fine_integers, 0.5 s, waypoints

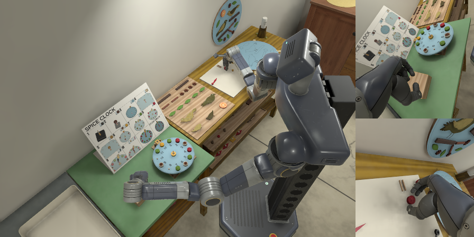R 236 -750 28, -1 0 -100, 11 -99 0, 33, tips 15 23 124, 24 71 126, 7 71 126, -10 40 66, -21 40 60. L 616 218 157, 0 0 -100, -14 99 0, 9, tips 17 -30 106, 18 -64 108, 7 -44 74, -10 -40 66, -21 -39 60. Base. Camera 353 738 1296, 11 -62 -77, -99 -9 -7
23585,-74989,2777,-31363,-1809,100,3316,1534,2291,12430,2401,7119,12556,666,7096,12579,-993,4012,6624,-2106,3952,5964,61575,21821,15735,2279,-31331,-41,894,1731,-2994,10598,1773,-6417,10782,651,-4358,7386,-992,-4032,6633,-2107,-3870,5956,0,0,0

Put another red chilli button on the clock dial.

23602,-75007,2270,-31374,-1814,94,2189,1534,3041,12430,2401,6268,12555,666,6281,12567,-1006,4004,6567,-2088,3958,5899,61573,21812,15732,2279,-31331,-37,920,1735,-3012,10596,1767,-6434,10781,650,-4354,7341,-996,-4038,6600,-2073,-3874,5958,1,6,-1
